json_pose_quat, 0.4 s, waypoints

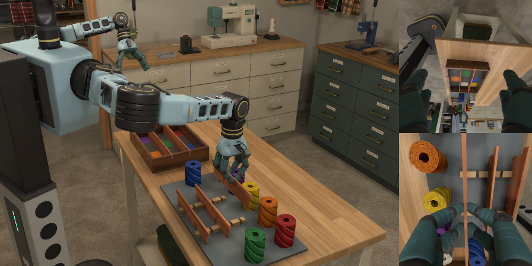R 274 -527 138, 1 0 -100, -92 38 -1, 0, tips 19 -7 130, 19 8 130, -19 8 131, -19 -7 131. L 533 234 250, -14 -46 -88, 95 -31 0, 112, tips 19 66 131, 19 -66 131, -19 -66 131, -19 66 131. Base. Camera -504 -1116 748, 66 61 -44, 67 -74 0
{"right": {"position": [0.274, -0.527, 0.138], "rotation": [0.004, -0.555, 0.832, -0.001], "gripper": 0.000, "thumb": [0.019, -0.007, 0.130], "index": [0.019, 0.008, 0.130], "middle": [-0.019, 0.008, 0.131], "ring": [-0.019, -0.007, 0.131]}, "left": {"position": [0.533, 0.234, 0.250], "rotation": [0.147, 0.784, 0.570, -0.199], "gripper": 0.112, "thumb": [0.019, 0.066, 0.131], "index": [0.019, -0.066, 0.131], "middle": [-0.019, -0.066, 0.131], "ring": [-0.019, 0.066, 0.131]}, "base": [0.000, 0.000, 0.000]}

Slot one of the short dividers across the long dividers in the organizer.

{"right": {"position": [0.326, -0.385, 0.162], "rotation": [0.002, -0.702, 0.712, -0.002], "thumb": [0.019, 0.009, 0.122], "index": [0.019, -0.018, 0.114], "middle": [-0.019, -0.019, 0.114], "ring": [-0.019, 0.021, 0.114]}, "left": {"rotation": [0.148, 0.784, 0.569, -0.199]}}
